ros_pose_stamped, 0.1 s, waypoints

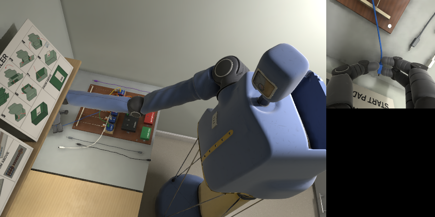R 961 -361 25, 0 0 -100, -23 97 0, 3, tips 0 -14 159, 15 11 160, -15 11 160. Base. Camera 511 478 1557, -13 -54 -83, -99 5 12
pose: {position: {x: 0.9614, y: -0.3610, z: 0.0248}, orientation: {x: 0.115, y: -0.993, z: -0.002, w: 0.001}}
gripper: {position: 0.0027}
thumb: {thumb_x: 0.0000, thumb_y: -0.0144, thumb_z: 0.1587}
index: {index_x: 0.0152, index_y: 0.0106, index_z: 0.1601}
middle: {middle_x: -0.0152, middle_y: 0.0111, middle_z: 0.1602}
base: {forward: 0.0000, left: 0.0000, turn_left: 0.000}

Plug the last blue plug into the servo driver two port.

pose: {position: {x: 0.9509, y: -0.3704, z: 0.0347}, orientation: {x: 0.119, y: -0.993, z: 0.000, w: -0.001}}
gripper: {position: 0.0009}
thumb: {thumb_x: 0.0000, thumb_y: -0.0094, thumb_z: 0.1562}
index: {index_x: 0.0152, index_y: 0.0066, index_z: 0.1580}
middle: {middle_x: -0.0152, middle_y: 0.0078, middle_z: 0.1584}
